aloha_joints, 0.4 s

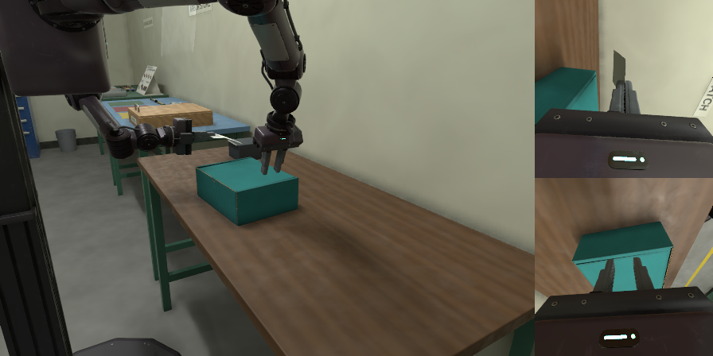R joints 94 46 -120 97 -47 12 53, 488 -159 156, 0 34 -94, -100 1 0, 28. L joints 5 44 -78 110 76 -14 -66, 446 166 185, 100 2 -9, 9 0 100, 0. Torso joints 845. Base. Camera 32 -950 446, 46 82 -33, 87 -49 0
[0.093, 0.761, -1.370, 1.928, 1.330, -0.244, -1.152, 0.00, 1.648, 0.802, -2.087, 1.689, -0.829, 0.218, 0.917, 0.26, 0.845, 0.000, 0.000, 0.000]

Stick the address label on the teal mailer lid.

[-0.076, 0.509, -1.208, 1.887, 1.263, -0.132, -1.360, 0.02, 1.647, 0.801, -2.087, 1.689, -0.828, 0.218, 0.916, 0.26, 0.845, 0.000, 0.000, 0.000]
